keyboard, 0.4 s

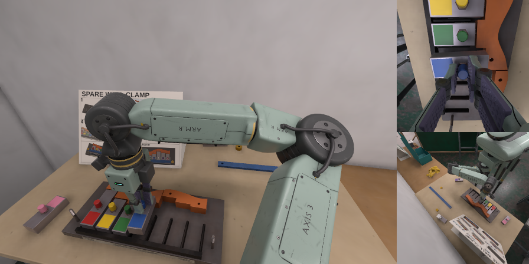R -144 378 256, 0 100 0, 19 0 98, 14. Base. Camera 480, 0 54 84, 100 0 0

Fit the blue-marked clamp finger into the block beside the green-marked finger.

> a1 f6 k1 e2 x14
